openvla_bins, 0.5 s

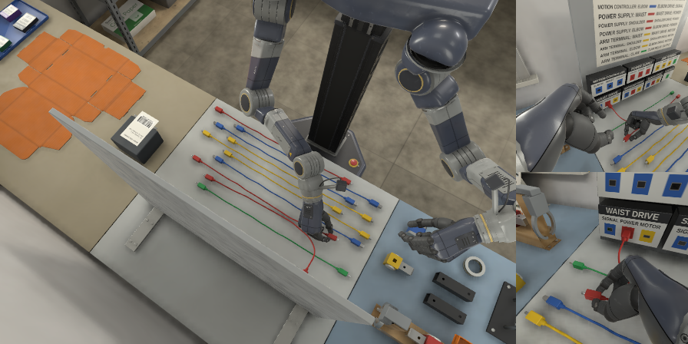R 213 191 1015, 55 56 62, -47 82 -33, 2, tips 15 34 124, 16 57 126, 7 44 65, -10 41 57, -21 40 52. L 349 135 777, -49 -2 87, 72 -57 40, 12, tips 15 -28 124, 16 -65 125, 6 -44 74, -10 -40 66, -22 -39 60. Base. Camera 1056, -3 -38 -92

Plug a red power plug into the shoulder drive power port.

114 114 101 139 171 139 0 128 128 128 128 128 128 128 129 127 127 129 127 128 128 128 128 128 128 128 128 128 31 128 128 128 128 128 128 128 128 128 128 128 128 128 128 128 128 128 128
